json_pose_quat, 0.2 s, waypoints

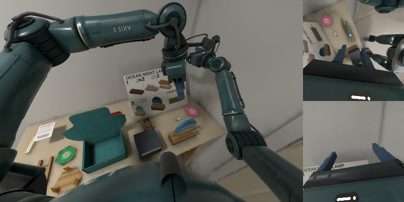R 743 -103 385, 85 52 -3, 52 -85 5, 110. L 419 -51 360, -2 -30 -95, -100 9 -1, 44. Base. Head 8 44. Camera 110 12 598, 71 10 -69, 14 -99 0
{"right": {"position": [0.743, -0.103, 0.385], "rotation": [0.169, -0.687, -0.213, -0.674], "gripper": 0.110}, "left": {"position": [0.419, -0.051, 0.360], "rotation": [0.111, 0.666, -0.730, 0.107], "gripper": 0.044}, "base": [0.000, 0.000, 0.000], "head": [0.140, 0.769]}

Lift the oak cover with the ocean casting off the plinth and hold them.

{"right": {"position": [0.731, -0.104, 0.374], "rotation": [0.183, -0.700, -0.276, -0.633]}, "left": {"position": [0.425, -0.066, 0.339], "rotation": [0.111, 0.717, -0.677, 0.120], "gripper": 0.004}, "head": [0.138, 0.769]}
